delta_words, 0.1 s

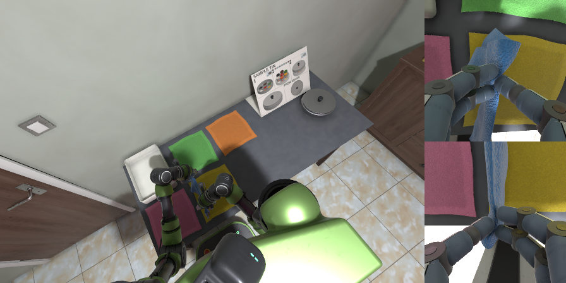R -138 1040 183, -17 98 -4, 85 17 49, 0, tips 0 -10 145, 12 10 144, -12 6 147. L -221 1039 330, 9 99 11, 86 -14 49, 0, tips 0 8 144, 12 -6 147, -12 -7 144. Base. Camera 1980, -9 89 46, 99 10 0

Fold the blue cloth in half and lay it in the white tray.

R right 0 close 1t500516492i500494498m500482491 L right 0t500485491i500516492m500507497 B500500500
